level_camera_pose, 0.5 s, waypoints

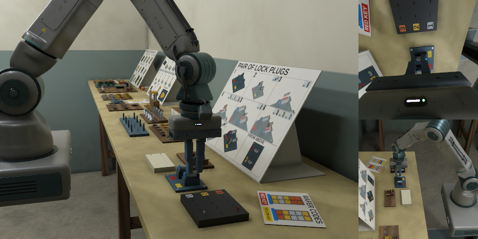R 36 282 772, 0 100 0, -96 0 -28, 12. Camera 331, 0 22 98, 100 0 0
R509570443500600500404500472012

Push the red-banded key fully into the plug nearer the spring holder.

R509565448500600501412501452018
